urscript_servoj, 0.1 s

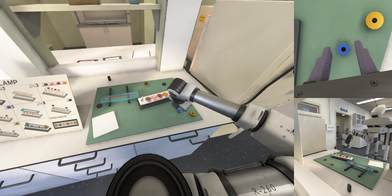R joints 86 105 -86 134 -103 86 98, 633 -182 59, 29 -34 -89, -75 -66 1, 39. Torso joints 625. Base. Head 3 46. Camera 251 4 518, 70 3 -71, 5 -100 0
servoj([1.5036, 1.8240, -1.5079, 2.3306, -1.8044, 1.5019, 1.7089])
rq_move(164)
set_torso([0.625])
set_base([0.000, 0.000, 0.0000])
set_head([0.0474, 0.7952])

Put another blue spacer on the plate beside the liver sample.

servoj([1.5098, 1.8184, -1.5091, 2.3243, -1.8165, 1.4874, 1.6842])
set_head([0.0500, 0.7949])
